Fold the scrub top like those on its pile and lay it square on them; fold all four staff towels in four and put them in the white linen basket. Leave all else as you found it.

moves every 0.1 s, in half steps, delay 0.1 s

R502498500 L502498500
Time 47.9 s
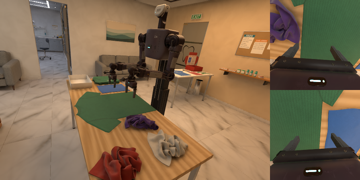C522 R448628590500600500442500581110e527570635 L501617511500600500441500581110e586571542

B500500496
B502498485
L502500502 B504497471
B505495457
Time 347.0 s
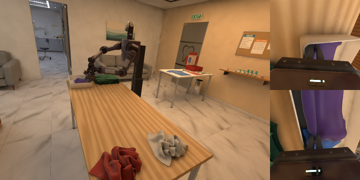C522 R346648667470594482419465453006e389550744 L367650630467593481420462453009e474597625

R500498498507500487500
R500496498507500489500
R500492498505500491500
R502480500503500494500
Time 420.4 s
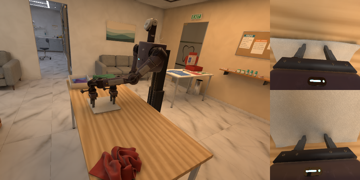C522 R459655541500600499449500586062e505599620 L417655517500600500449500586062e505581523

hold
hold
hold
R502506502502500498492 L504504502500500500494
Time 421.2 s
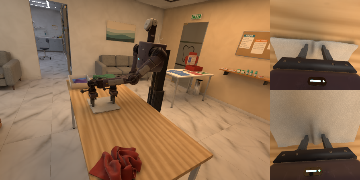C522 R459655541500600500449500586045e505599620 L417655517499600500449500586046e505581523

hold
hold
hold
R502506502502500500491 L504504502502500500492
hold
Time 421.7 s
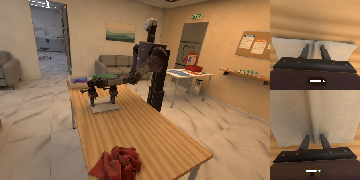C522 R459655541500600500449500586032e504599620 L417655517500600500449500586032e505581523

L504506502500500500500
hold
hold
R500506504500500500493 L504504502500500500492
hold
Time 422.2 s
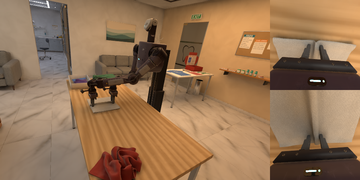C522 R459655541500600500449500586024e504599620 L416655517500600500449500586024e505581523

R502506504
R502506504500500500490 L506506501500500498491
R502506504500500500490
hold
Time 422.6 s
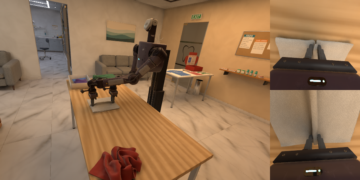C522 R459655541500600499449500586016e505599620 L417655517500600500449500586015e505581523

R502506504502500500492 L504506502500500500492
R502506504502500500492 L504506502500500500492
R502506504500500498492 L504506502500500500495
L504506502500500500495
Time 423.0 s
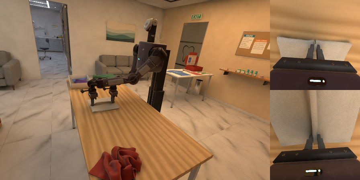C522 R459655541499600500449500586016e504599620 L417655517500600500449500586010e505581523

R502506502502500500500 L504506502500500500495
hold
hold
R502506504500500500494
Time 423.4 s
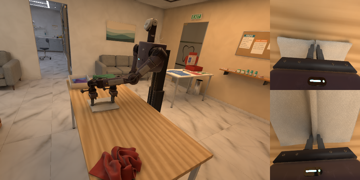C522 R459655541500600500449500586012e504599620 L417655517499600500450500586008e505581523

R502506504500500500494
R502508504500500500494
hold
hold
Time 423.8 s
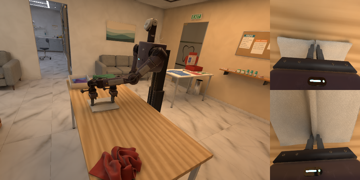C522 R459655541499600499449501586011e505599620 L417655517499600500450500586008e505581523

hold
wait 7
Re491496487
hold
Re486496483
